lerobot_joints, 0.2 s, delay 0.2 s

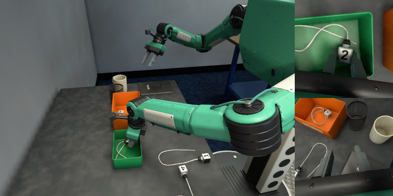R joints 1 55 6 124 -114 74 -4, 527 -376 202, 56 33 -76, 51 -86 0, 44. L joints 77 19 -103 75 -101 55 40, 679 24 32, 17 -21 -96, -37 -92 13, 26. Torso joints 687. Camera 722 623 636, -16 -82 -54, -98 20 -2
{"right_j1.pos": 1.2, "right_j2.pos": 54.7, "right_j3.pos": 6.4, "right_j4.pos": 124.0, "right_j5.pos": -114.5, "right_j6.pos": 74.2, "right_j7.pos": -3.8, "right_grip.pos": 40, "left_j1.pos": 77.3, "left_j2.pos": 18.5, "left_j3.pos": -102.6, "left_j4.pos": 75.2, "left_j5.pos": -101.1, "left_j6.pos": 55.5, "left_j7.pos": 39.6, "left_grip.pos": 24, "t1.pos": 686.6}

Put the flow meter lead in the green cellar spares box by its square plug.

{"right_j1.pos": 1.3, "right_j2.pos": 54.7, "right_j3.pos": 6.4, "right_j4.pos": 124.0, "right_j5.pos": -114.4, "right_j6.pos": 74.3, "right_j7.pos": -3.8, "right_grip.pos": 40, "left_j1.pos": 77.4, "left_j2.pos": 18.5, "left_j3.pos": -103.2, "left_j4.pos": 75.1, "left_j5.pos": -100.9, "left_j6.pos": 54.9, "left_j7.pos": 39.6, "left_grip.pos": 0, "t1.pos": 685.9}
